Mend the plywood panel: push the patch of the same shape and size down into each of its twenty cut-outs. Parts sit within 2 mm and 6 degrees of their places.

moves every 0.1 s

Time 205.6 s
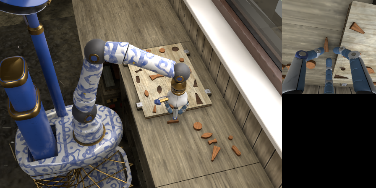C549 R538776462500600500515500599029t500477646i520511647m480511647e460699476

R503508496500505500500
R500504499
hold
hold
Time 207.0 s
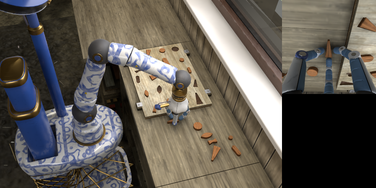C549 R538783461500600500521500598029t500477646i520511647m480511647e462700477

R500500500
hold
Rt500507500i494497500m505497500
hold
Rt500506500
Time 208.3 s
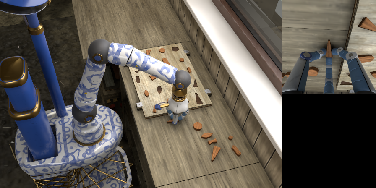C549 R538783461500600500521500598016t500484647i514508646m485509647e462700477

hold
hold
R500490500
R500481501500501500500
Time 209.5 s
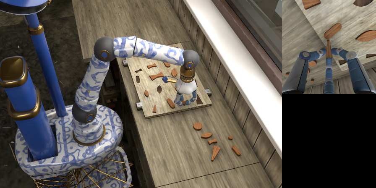C549 R548772478500600500574500567016t500484646i514507646m485508646e467702484

R513500525500530500500e512509519
R513501524500530500500
R513501525500530500500
R513500524501530499500
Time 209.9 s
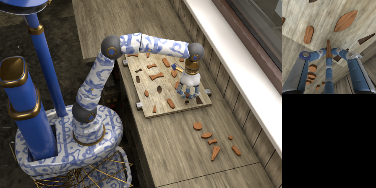C549 R553772489500600499596501527016t500484646i514507646m485508646e472706492

R513500525501530499500
R512501524500530500500
R513501524500530500500
R513501525500530500500
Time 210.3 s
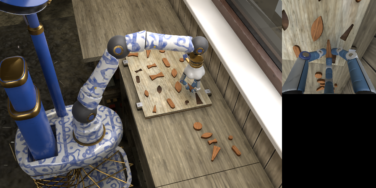C549 R559772500500600500598500482016t500484646i514507646m485508646e478711498

R513503525500528500500
R513505524500525500500
R512506522501521499500
R510508519501516499500
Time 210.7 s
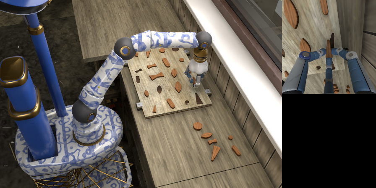C549 R565774510500600500586500449016t500484646i514507646m485508646e484718504

R506508512500510500500
R503507506500506500500e503507507
R501504502
hold
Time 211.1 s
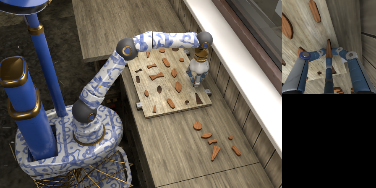C549 R566777512500600500581500442016t500484646i514507646m485508646e486722507

hold
hold
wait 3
R500502499500503500500
R500505499500505500500
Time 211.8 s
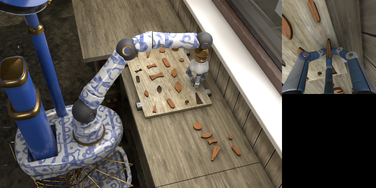C549 R566777512500600500580500440016t500484646i514507646m485508646e486721507

R500506499
R500505500
R500504500
R500504500
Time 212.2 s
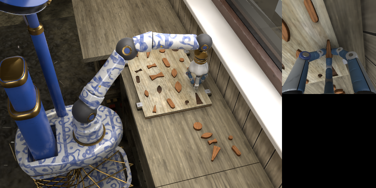C549 R566779512500600500579500439016t500484646i514507646m485509646e485722507

hold
Rt500501501i499501501m500500501
Rm499500501
Rt500502502i499502502
Rt500501501i499501501m500500501
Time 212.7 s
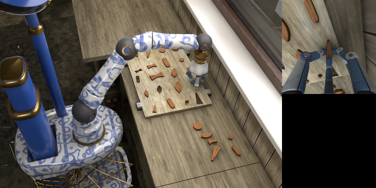C549 R566779512500600500579500439017t500485648i514509647m484509647e485721507

R500502500t500500499i499500500m501500500
R500501499t500499499i501499499m501500499
Rt500498499i502500499m499500499
R500500500t500498499m498501499
Rt500497500i502501500m497501500
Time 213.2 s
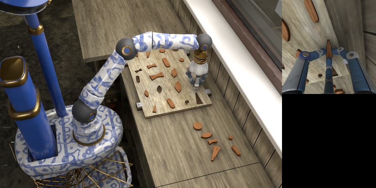C549 R566779512500600500579500439020t500483647i515509647m484509646e485721507

R500498500t500496500i503502500m497502500
R500491499m499501500
R500485500
R500488500
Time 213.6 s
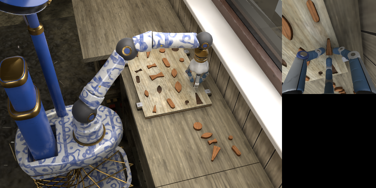C549 R566776512500600500579500439026t500479647i518510647m482511647e486721506

hold
hold
hold
R501499502t500505500i495497500m504497500
R501498504
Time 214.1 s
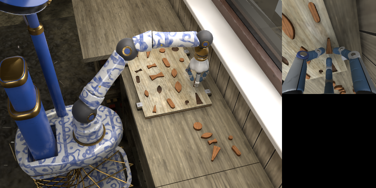C549 R566774512500600500579500439025t500480647i518510647m482510647e486721506

R500498505t500505500m504497500
R500499505t500505500i495497500m504498500
R501501504t500505500i495497500m504498500
R501501504t500505500i495497500m504498500
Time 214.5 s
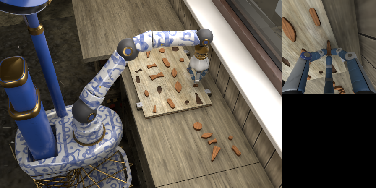C549 R566774515500600500579500439012t500487647i512507647m487507647e487722507

R500501504t500505500i495497500m505497500
R500501503t500505500i495497500m505497500
Rt500505500i495497500m505497500
R500502500t500505500m505497500
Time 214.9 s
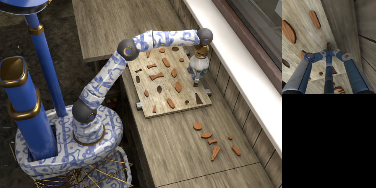C549 R567774516500600500579500439001t500492647i507504648m492505647e487723507

R500506500t500503499i496498498m503498499
R500510500t500506497i492495495m506496496
R500512500i492495496m507496496
R500515500t500508496i489493494m509495495
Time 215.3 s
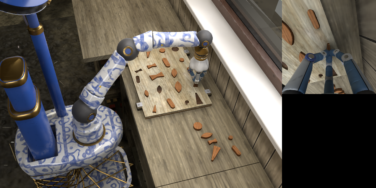C549 R567777516501600500579500439000t500493647i507504648m494504646e486722508

R500517500
R500520500
hold
R502519500
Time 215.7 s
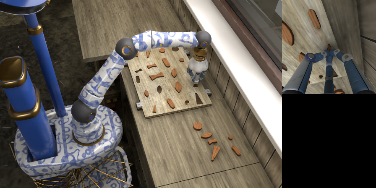C549 R566777516501600501579499439000t500494647i507506649m496504645e486722508

hold
hold
R502507500
R502496501
R502492503
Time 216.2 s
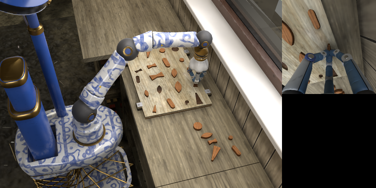C549 R566777516500600500579500439000t500493647i507505648m495504646e486723507

R500492505
R500497504t500509496i488493493m509494495
R500501502t500510495i487492492m510494494
R500505500t500511495i486491491m511493493
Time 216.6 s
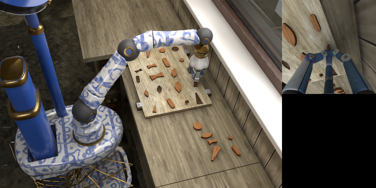C549 R567775517500600500579500439000t500493647i506504648m494504646e487723507

R500509500t500511494i485491490m512493492
R500511500t500512493i484490489m513492491
R500512500t500510495i486491492m511493494
R500515500t500507497i490493494m507495497
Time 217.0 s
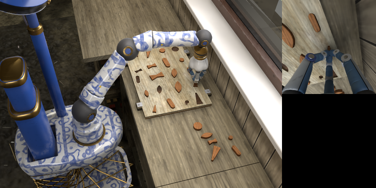C549 R566777517501600500579500439000t500494647i506505648m495504646e486723508

R501518500m507495497
R501518501t500508496i488493493m507495497
Rt500508496i489493493
Rm506496498
hold
R501515501i489494494
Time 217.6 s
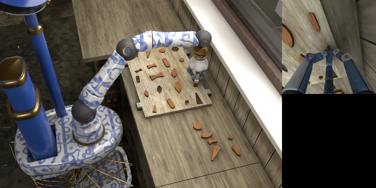C549 R566778517501600500579499439000t500493647i507504648m496503644e486723508

R501501498t500501498i495497496m500499500
R502487493t500489499i507504498m489506502e503501497
R503483479500496500500t500482499i515509498m483510501
R504487465500492500500t500483500i516509500m484509501
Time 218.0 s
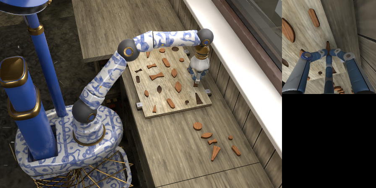C549 R567774515500600500580500439006t500488646i509505646m491505646e487722506

R507494454500490500500
R507497450500490500500
R507499447500490500500
R507500447500490500500
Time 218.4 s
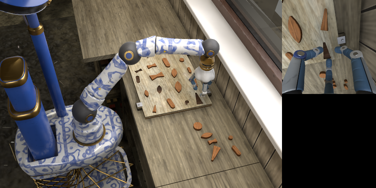C549 R570772492500600500589500453037t500474646i523513647m477513647e490720497

R507500447500490500500
R507500447500490500500
R507500447499490500500e513505479
R507500448499490500500e514507478
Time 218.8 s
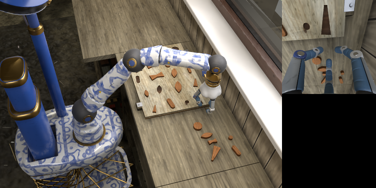C549 R573772469500600500595500468037t500474646i523513647m477513647e495720487

R507501448500490500500e514508474
R507501447500490499500e514510471
R506501448500490500500e514513469
R506501448500490500500
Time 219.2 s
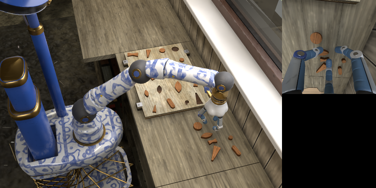C549 R575772449500600500598500481037t500474646i523513647m477513647e501725474

R507504450500490500500
R506507455500490499500
R504510465499490499500
R503511476499491500500
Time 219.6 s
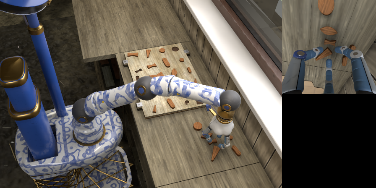C549 R577775427500600500600500498037t500474646i523513647m477513647e506732459

R502510488500493500500
R501509495500495500500
R500504499
hold
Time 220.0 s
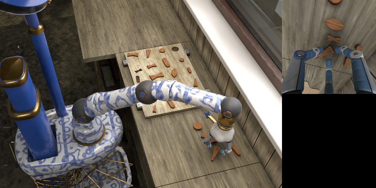C549 R578778423499600500600501506037t500474646i523513647m477513647e507734457

R500500500500500499500
hold
hold
hold
hold
